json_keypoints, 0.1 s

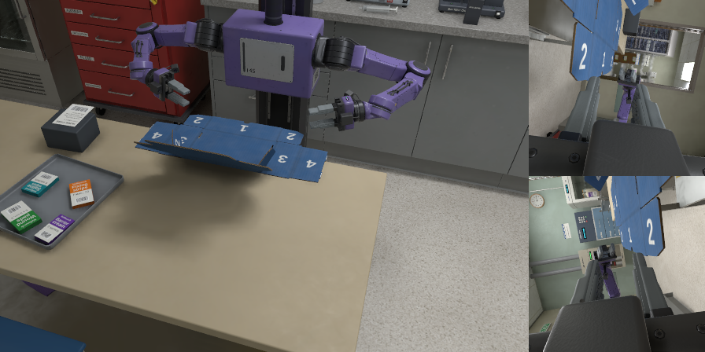R 401 -199 910, 35 93 -14, 2 -15 -99, 34. L 393 235 910, 39 -91 -13, -2 -15 99, 37. Base. Camera 1616 462 1716, -73 -23 -64, -30 95 0
{"right": {"points": [358.3, -310.4, 926.4, 400.0, -195.1, 937.0, 401.1, -203.4, 883.3]}, "left": {"points": [346.9, 344.7, 925.4, 392.6, 230.9, 937.5, 393.9, 239.4, 881.7]}, "base": [0.0, 0.0, 0.000]}

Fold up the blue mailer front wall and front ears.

{"right": {"points": [350.7, -311.4, 893.9, 397.0, -200.8, 921.6, 397.3, -200.7, 867.3]}, "left": {"points": [338.0, 345.3, 894.0, 389.2, 236.8, 922.4, 389.2, 236.8, 865.9]}}
